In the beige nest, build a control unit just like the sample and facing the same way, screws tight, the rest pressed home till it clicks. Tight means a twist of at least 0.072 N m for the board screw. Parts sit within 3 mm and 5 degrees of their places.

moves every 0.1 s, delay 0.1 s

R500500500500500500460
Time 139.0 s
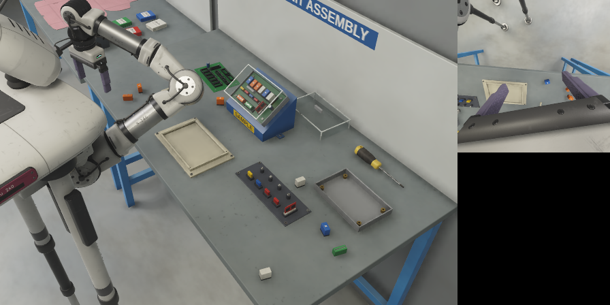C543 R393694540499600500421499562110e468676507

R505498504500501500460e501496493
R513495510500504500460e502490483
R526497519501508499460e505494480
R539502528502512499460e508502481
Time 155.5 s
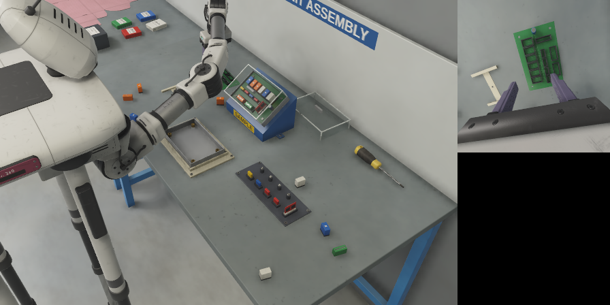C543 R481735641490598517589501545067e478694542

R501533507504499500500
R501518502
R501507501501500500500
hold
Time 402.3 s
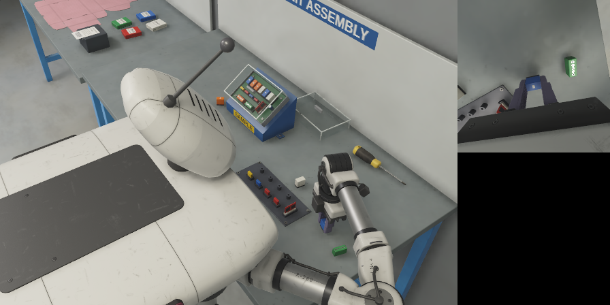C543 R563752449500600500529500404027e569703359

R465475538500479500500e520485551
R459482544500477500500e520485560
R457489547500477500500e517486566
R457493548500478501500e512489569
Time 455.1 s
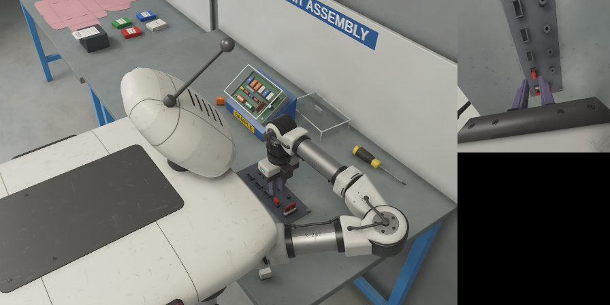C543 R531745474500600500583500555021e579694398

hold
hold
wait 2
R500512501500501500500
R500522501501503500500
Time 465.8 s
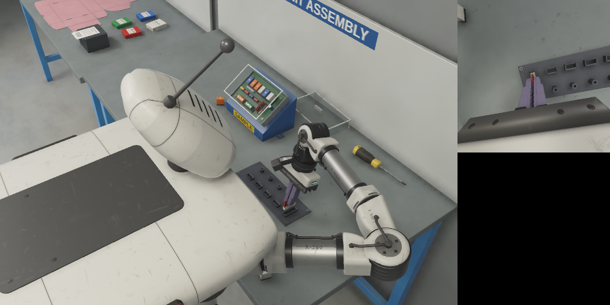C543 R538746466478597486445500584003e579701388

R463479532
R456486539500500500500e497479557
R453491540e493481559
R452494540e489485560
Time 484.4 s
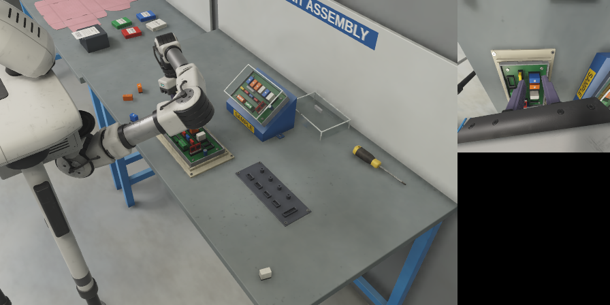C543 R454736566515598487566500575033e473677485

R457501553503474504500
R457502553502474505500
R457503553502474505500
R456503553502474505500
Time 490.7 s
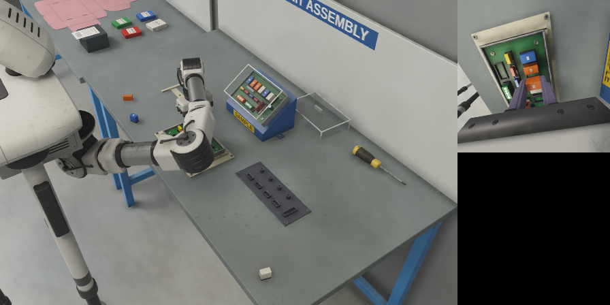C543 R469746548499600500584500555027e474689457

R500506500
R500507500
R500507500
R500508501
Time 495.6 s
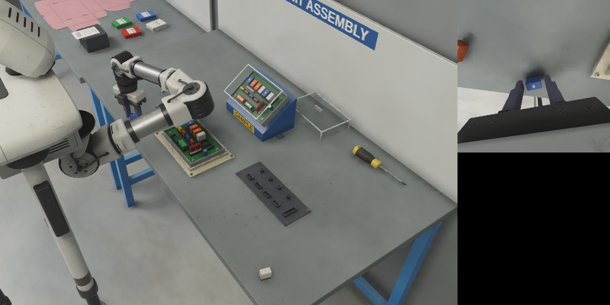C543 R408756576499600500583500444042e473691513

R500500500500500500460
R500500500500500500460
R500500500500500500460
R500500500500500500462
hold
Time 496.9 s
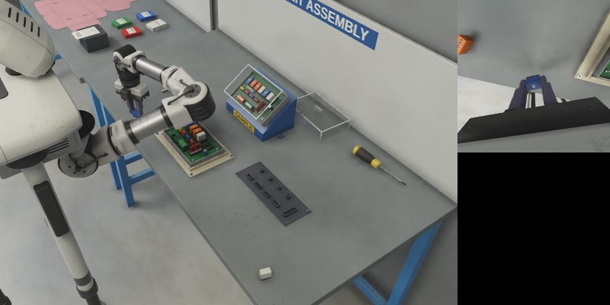C543 R414748573499600500590500456027e474688508

R552482469499475500500
R553487468499474500500
R554489468499474500500
R554490468499474500500e497501444
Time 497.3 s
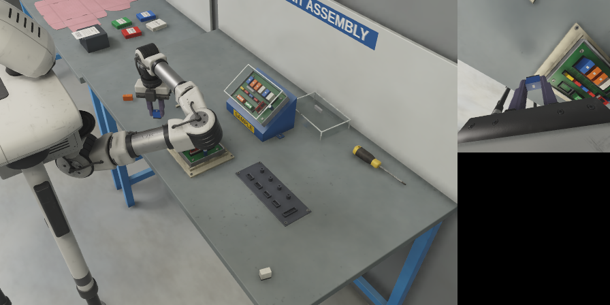C543 R436740560500600500600500492027e479694484

R555490468500474500500e491492444
R555491468500474499500e488492449
R554494468500474499500e487495456
R549501471499476500500e488497464
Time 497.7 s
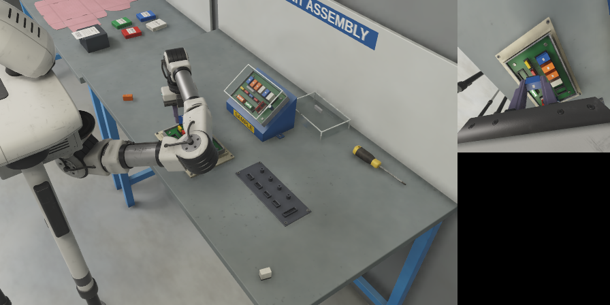C543 R460736546500600500595500530027e477693460

R540510476499480500500e492506473
R527515485500486499500
R513513493500492499500
R504507498
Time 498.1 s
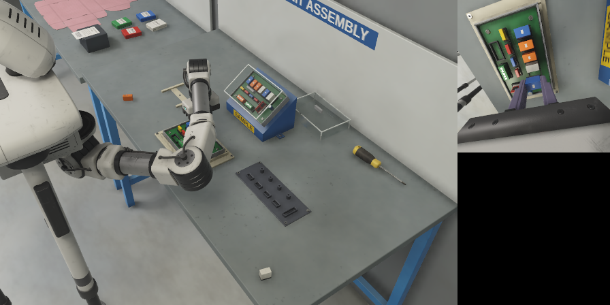C543 R475740537500600500584500554027e473696448

R500503500500499500500
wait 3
R500500500
hold
hold
R500510500
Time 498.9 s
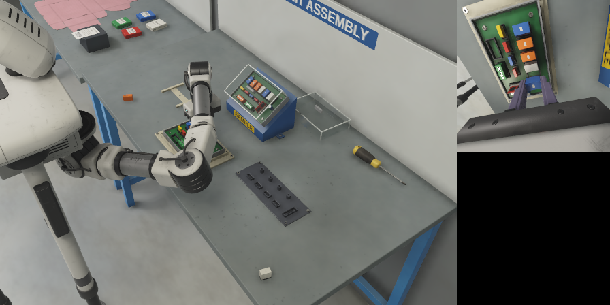C543 R475742537500600500583500555027e473697448

R501518499501501501500
R501516499
R500509500
R499506500
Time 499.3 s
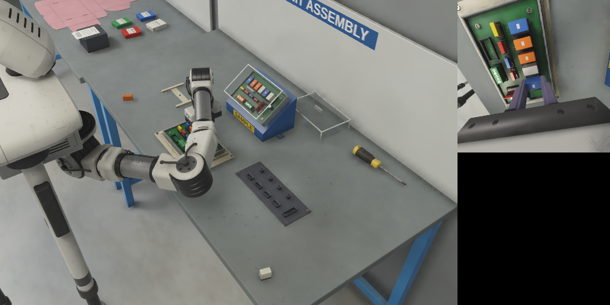C543 R476747537499600501584500554027e473700447

R500507500
R500507500
R500507501500500500500
R500508501
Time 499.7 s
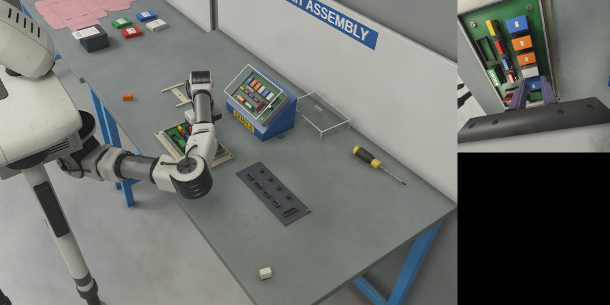C543 R476749537499600501584500554027e473701446

R500509501
R499507501
hold
hold
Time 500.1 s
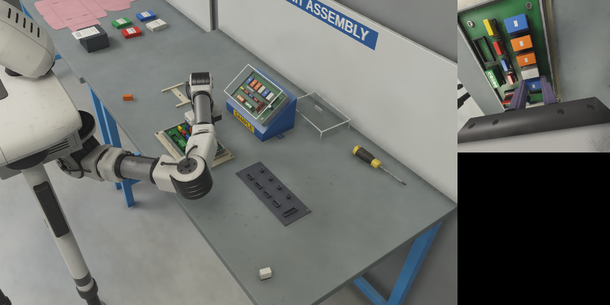C543 R476751537500600500584500554027e474701447

R500503501
R500501501500500501515
R499501501500500500506
hold
hold
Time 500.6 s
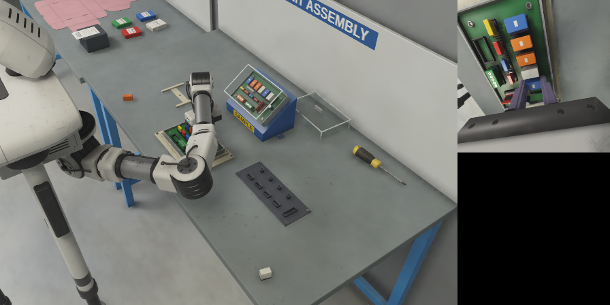C543 R476751537500600500584500554027e474701447

R500498500
R501486500
R502474497
R505464486500501500500
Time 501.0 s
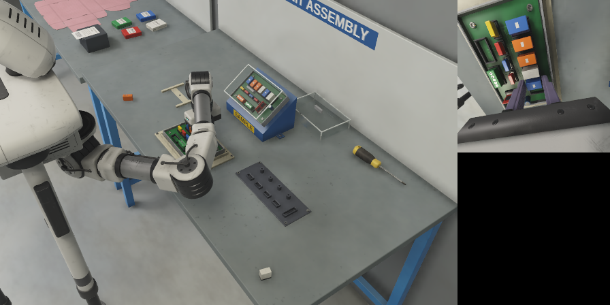C543 R475748537500600500584500554033e473700447

R510461471500502500500e483476477
R515470455500503500500e473476462
R519483444500504501509e469490455
R521494438500504501500e465498453
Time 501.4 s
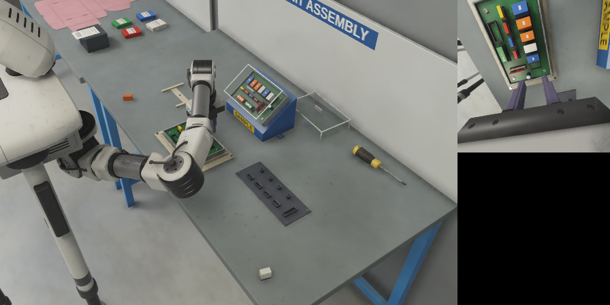C543 R480734526500600501585500552033e466691437

R522500437499504500500e461494456
R521502437499504500500e462497462
R521502437499504500500
R522503437499504500500e465499472
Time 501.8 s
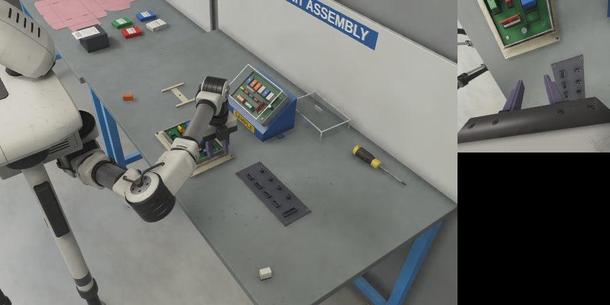C543 R489732499500600501588500547042e451690418

R522504437500504500500e465493477
R521503437500504500500
R522503437499504500500
R522503437499503500500
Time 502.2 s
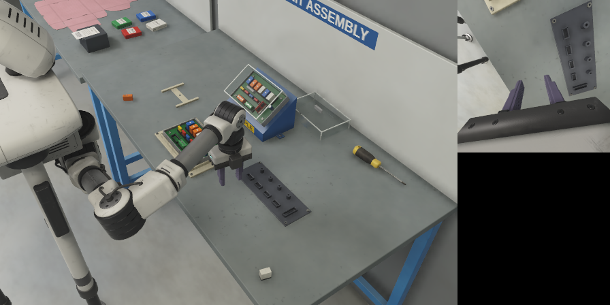C543 R498734471499600501591500542042e436691407

R522504437499503500500
R522504437499504499500
R522504438499504499500
R522505438499504500500
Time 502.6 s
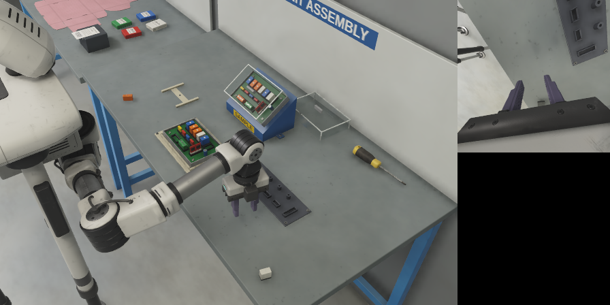C543 R508735444500600501593500537042e430694402

R521509439499504500500
R519516447499503500500
R515522458500503500500
R509520476
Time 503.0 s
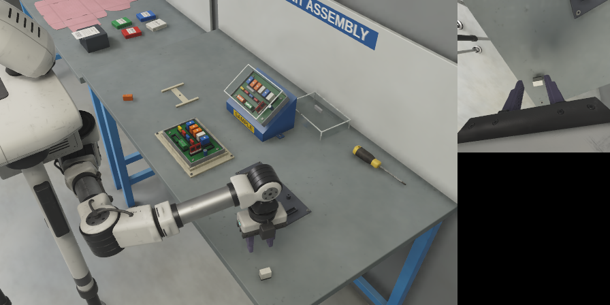C543 R517739418499600500595501532042e430697402

R505514492499501499500
R502507500
hold
hold
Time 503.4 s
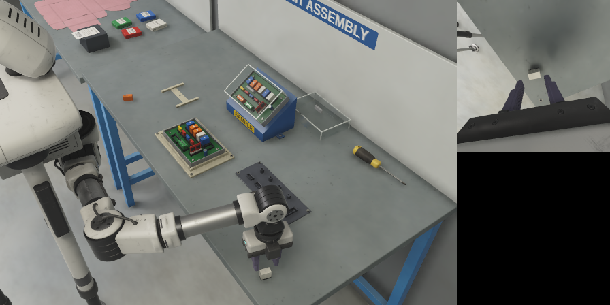C543 R520746412500600500595500530042e431701401

hold
hold
R501510501
R502520501
R501525501
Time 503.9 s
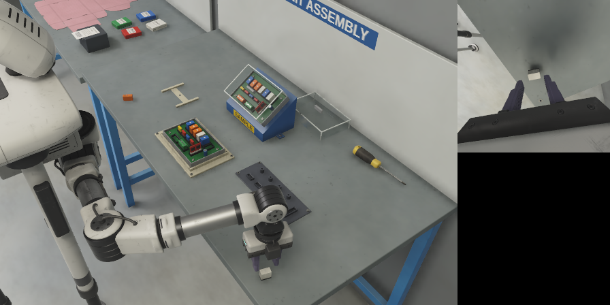C543 R520747412500600500595500530042e431701401

R500522501
R500514500
hold
R500501500
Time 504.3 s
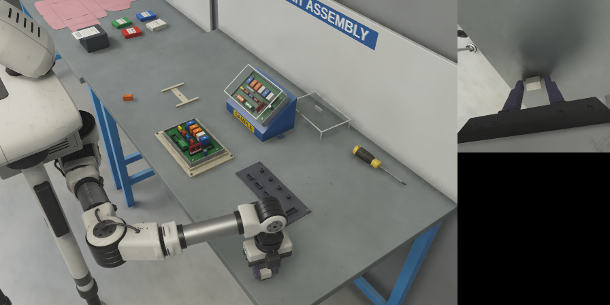C543 R520756412500600500595500530042e431706401

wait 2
R500500500500500500460
R500500500500500500460
R500500500500500500460
hold
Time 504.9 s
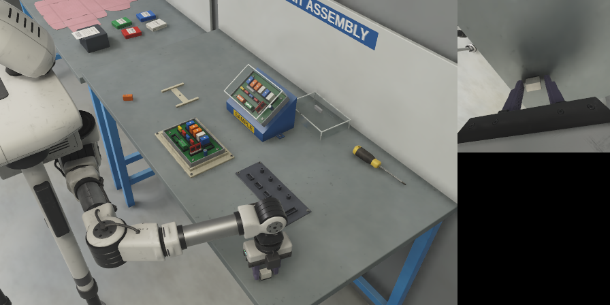C543 R520756412500600500595500530041e430706401

R500500500500500500466
hold
R500498500
R500495500
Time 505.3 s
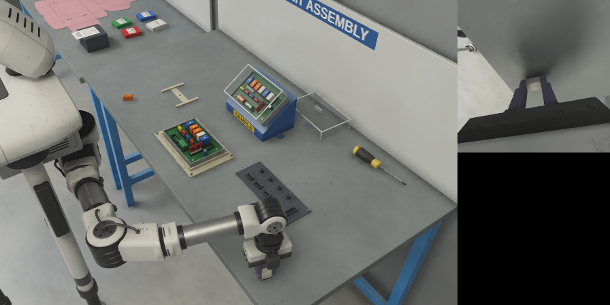C543 R520756412500600500595500530027e430706401

R499489503
R497481508500499500500
R492476522500498500500
R486476541500497500500
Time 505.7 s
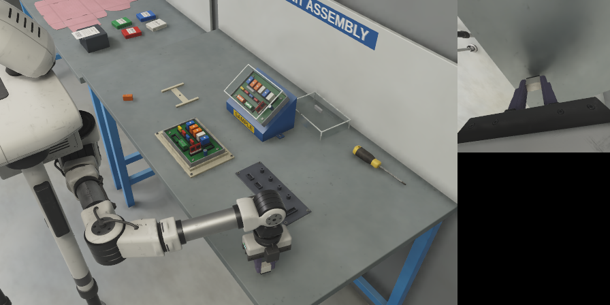C543 R519750415500600500595500531027e430703401

R482481555500496500500
R480487561500496500500
R479491563501496501500
R479493564501496501500
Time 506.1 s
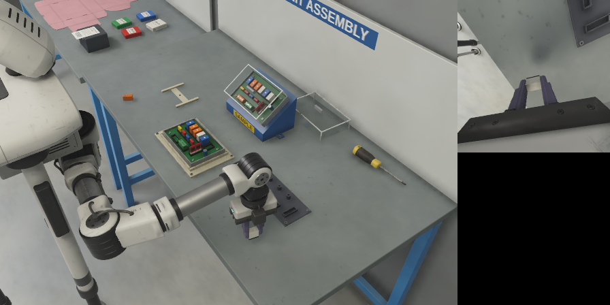C543 R511743438501600499593500536027e429698401

R479493563501496500500
R479494564501496500500
R479494564501496501500
R480493564501496501500
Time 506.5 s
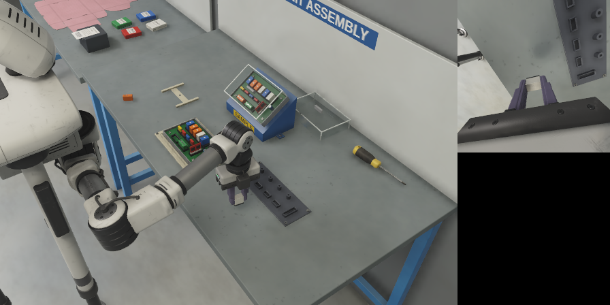C543 R502740466500600500591500541027e434695404

R479493564501496500500
R479493563500496500500
R480493563500496500500
R480494564501496500500
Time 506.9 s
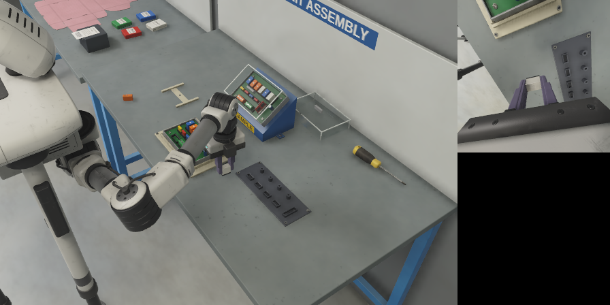C543 R492737493500600499588500547027e445690413

R479495563501496500500
R479496563501496500500
R481503558501496500500
R483512550500496500500
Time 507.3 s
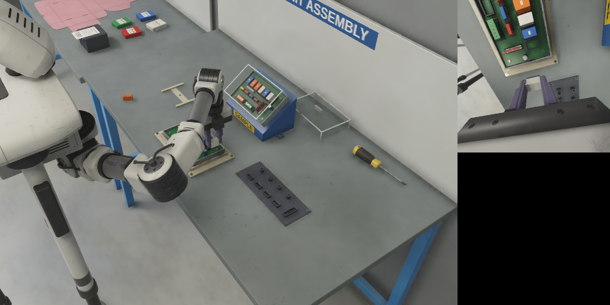C543 R483735520500600500585500552027e459685430

R488516535
R494514517501499500500
R499509505
R500504500
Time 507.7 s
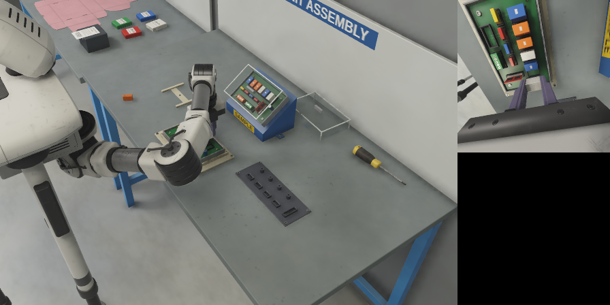C543 R479741532500600500584500555027e467685442

hold
R500500500
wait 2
R500510500499500500500
R499518501499501500500
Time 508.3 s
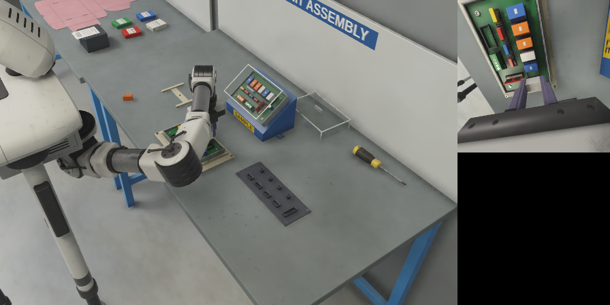C543 R479742532500600500584500554027e467685442

R499516501
R500509500
R500507499
R500507500
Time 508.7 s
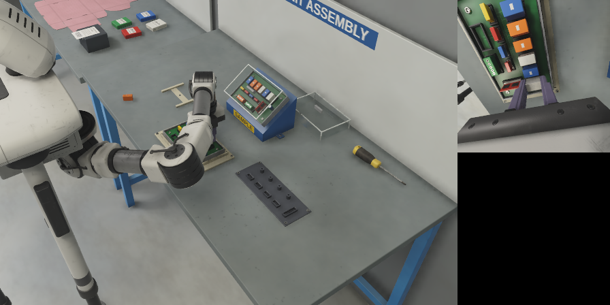C543 R478748533500600499584500554027e468688443

R500507500
R500507500
R500508500
R500509500
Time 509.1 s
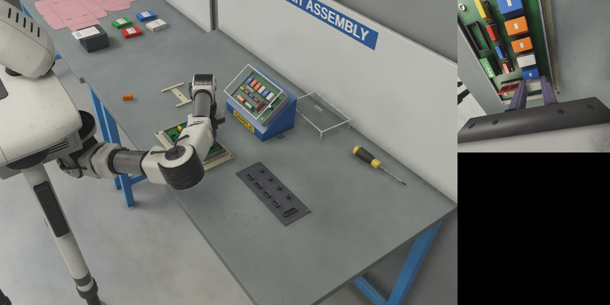C543 R479750532501600499584500554027e469689443

hold
hold
R500503500
R500501500500500501514
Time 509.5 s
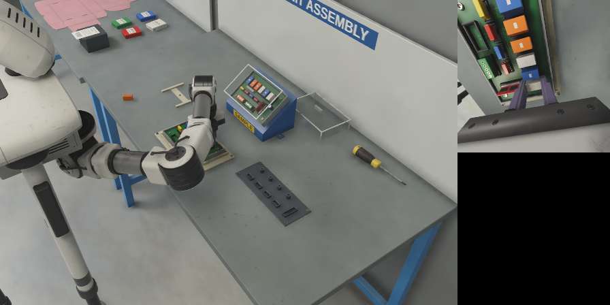C543 R479751532501600500584500554027e469689443

R500500500500500501506
hold
hold
R500499501
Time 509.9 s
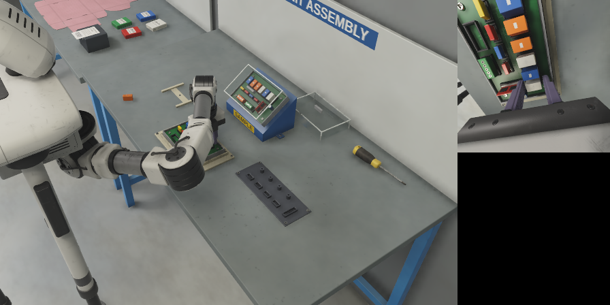C543 R479751532500600500584500554040e469689442

R499494500
R500487500
R500481500
R499478501499499500500
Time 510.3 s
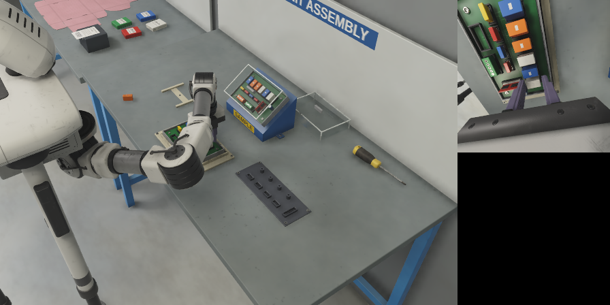C543 R479747533500600500584500554033e468688443

R492475508499496500500
R482474518500491500500
R469480530500487500500
R459489540500484500495
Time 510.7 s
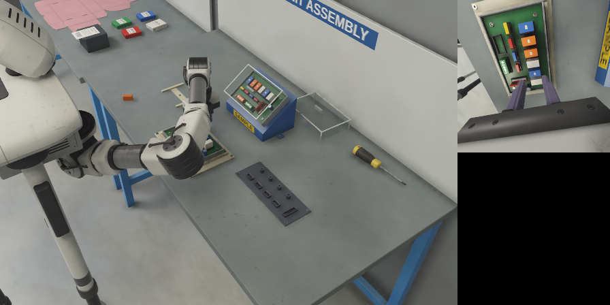C543 R473736538500600499579500561033e468683446

R454497545500483500500e518505548
R453501545501483500500e518512553
R453503544501483501500e512506556
R454503544500484501500e506499559
